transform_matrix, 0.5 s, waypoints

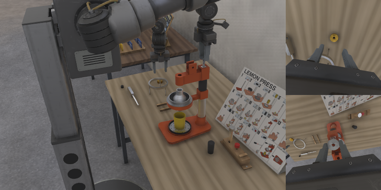R 518 26 385, 1 0 -100, 9 -100 0, 34. L 441 483 94, -1 0 -100, 100 -7 -1, 58. Base. Camera 24 -1080 973, 16 82 -54, 97 -23 -6
right matrix: 0.996 0.090 0.007 0.518 0.090 -0.996 0.001 0.026 0.007 0.000 -1.000 0.385; gripper: 0.034
left matrix: 0.074 0.997 -0.006 0.441 0.997 -0.074 0.001 0.483 0.001 -0.006 -1.000 0.094; gripper: 0.058
base: 0.000 0.000 0.000

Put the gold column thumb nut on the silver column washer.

right matrix: 0.996 0.090 0.007 0.518 0.090 -0.996 0.000 0.025 0.007 0.000 -1.000 0.385; gripper: 0.000
left matrix: 0.013 1.000 -0.002 0.440 1.000 -0.013 -0.001 0.500 -0.001 -0.002 -1.000 0.076
